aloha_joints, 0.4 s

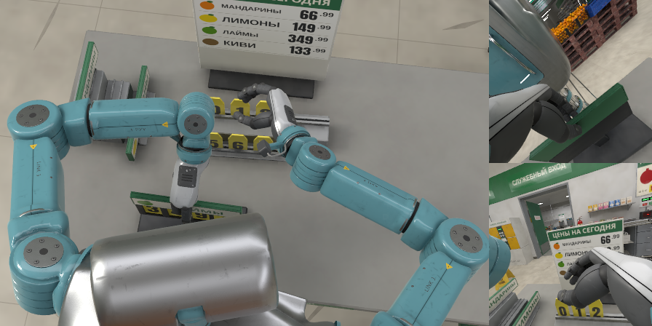R joints 66 28 -83 108 12 -40 120, 490 81 271, 7 82 -57, 99 1 14, 23, tips 15 27 125, 21 65 125, 4 65 125. L joints 67 35 -80 108 -75 98 85, 291 141 180, -2 4 -100, 98 19 -1, 12, tips 14 -32 124, 22 -59 126, 4 -60 125. Torso joints 392. Base. Camera -45 -92 1440, 34 11 -94, 30 -95 0
[1.172, 0.618, -1.390, 1.882, -1.309, 1.713, 1.489, 0.13, 0.014, -0.032, 0.124, 0.022, -0.059, 0.126, 0.004, -0.060, 0.125, 1.150, 0.482, -1.455, 1.884, 0.206, -0.700, 2.087, 0.24, 0.015, 0.027, 0.125, 0.021, 0.065, 0.125, 0.004, 0.065, 0.125, 0.392, 0.000, 0.000, 0.000]

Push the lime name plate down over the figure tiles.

[1.210, 0.680, -1.334, 1.939, -1.304, 1.705, 1.457, 0.49, 0.015, -0.014, 0.124, 0.022, -0.079, 0.126, 0.004, -0.081, 0.126, 1.150, 0.481, -1.455, 1.884, 0.206, -0.701, 2.087, 0.24, 0.015, 0.028, 0.125, 0.021, 0.066, 0.125, 0.004, 0.065, 0.126, 0.392, 0.000, 0.000, 0.000]
